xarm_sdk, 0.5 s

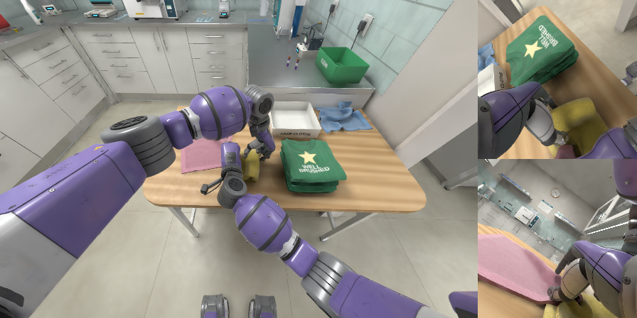R 567 40 833, 66 2 -75, 75 2 66, 17, tips 15 24 124, 15 69 125, 6 44 74, -10 40 66. L 529 -54 851, -2 45 -89, -5 89 45, 29, tips 15 -17 125, 15 -77 126, 6 -44 74, -10 -40 66. Base. Head 0 52. Camera 161 0 1308, 62 0 -78, 0 -100 0
right.set_servo_cartesian([566.7, 40.4, 833.2, 138.3, 0.2, 91.7])
right.set_gripper_position(151)
right.move_thumb(14.6, 24.1, 124.2)
right.move_index(15.1, 68.5, 125.0)
right.move_middle(6.4, 43.9, 74.5)
right.move_ring(-9.8, 40.0, 65.7)
left.set_servo_cartesian([529.3, -54.0, 851.5, 153.1, 0.2, -177.2])
left.set_gripper_position(255)
left.move_thumb(14.8, -16.7, 124.6)
left.move_index(15.3, -77.1, 125.6)
left.move_middle(6.5, -44.0, 73.8)
left.move_ring(-9.8, -40.4, 65.9)
base.move(0.0, 0.0, 0.0)
head.move(-0.1, 51.7)

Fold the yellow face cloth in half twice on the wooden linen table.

right.set_servo_cartesian([566.9, 40.3, 832.5, 138.3, 0.3, 91.7])
right.set_gripper_position(180)
right.move_thumb(13.5, 21.4, 124.9)
right.move_index(14.9, 68.3, 124.9)
right.move_middle(6.3, 43.8, 74.5)
right.move_ring(-9.8, 39.9, 65.8)
left.set_servo_cartesian([532.7, -55.4, 885.1, 165.4, -0.3, -177.2])
left.set_gripper_position(260)
left.move_thumb(14.9, -16.2, 124.6)
left.move_index(15.3, -76.4, 125.6)
left.move_middle(6.4, -44.0, 73.9)
left.move_ring(-9.8, -39.7, 65.8)
base.move(-0.1, -0.2, 0.0)
